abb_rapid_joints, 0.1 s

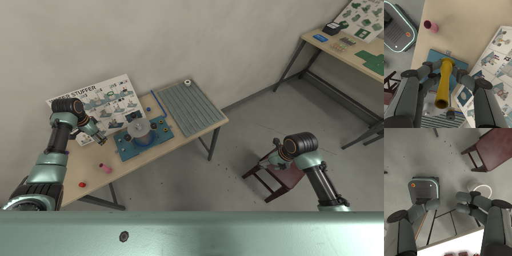R joints -13 31 116 31 -98 99, 351 -346 970, 1 0 -100, 7 -100 0, 26, tips 0 -22 130, 12 21 131, -12 21 131. L joints 16 32 81 31 -98 -135, 489 450 984, 0 0 -100, 64 77 0, 11, tips 0 14 145, 12 -18 147, -12 -10 145. Torso joints 906. Base. Head 0 57. Camera 122 1 1654, 54 0 -84, 0 -100 0
T_ROB_R: MoveAbsJ [-13.3,31.4,115.7,31.0,-98.2,99.1], vmax, fine, tool0;
T_ROB_R: g_MoveTo 26.0;
T_ROB_R: Set_thumb [0.0,-22.1,129.6];
T_ROB_R: Set_index [11.5,21.0,130.9];
T_ROB_R: Set_middle [-11.5,21.0,131.0];
T_ROB_L: MoveAbsJ [15.8,31.9,80.6,30.9,-97.6,-134.8], vmax, fine, tool0;
T_ROB_L: g_MoveTo 10.9;
T_ROB_L: Set_thumb [0.0,13.6,145.5];
T_ROB_L: Set_index [11.5,-18.4,147.0];
T_ROB_L: Set_middle [-11.5,-10.4,145.4];
Set_torso [906.0];
Set_base [0.0,0.0,0.0];
Set_head [0.0,57.4];

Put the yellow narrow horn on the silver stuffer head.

T_ROB_R: MoveAbsJ [-13.4,31.5,115.7,31.1,-98.1,99.1], vmax, fine, tool0;
T_ROB_R: g_MoveTo 26.1;
T_ROB_R: Set_thumb [0.0,-22.7,130.3];
T_ROB_R: Set_index [11.5,21.1,130.8];
T_ROB_R: Set_middle [-11.5,21.2,131.1];
T_ROB_L: MoveAbsJ [21.5,24.7,79.0,23.3,-101.2,-134.5], vmax, fine, tool0;
T_ROB_L: g_MoveTo 0.4;
T_ROB_L: Set_thumb [0.0,2.4,141.2];
T_ROB_L: Set_index [11.5,-4.4,142.0];
T_ROB_L: Set_middle [-11.5,-7.1,144.2];
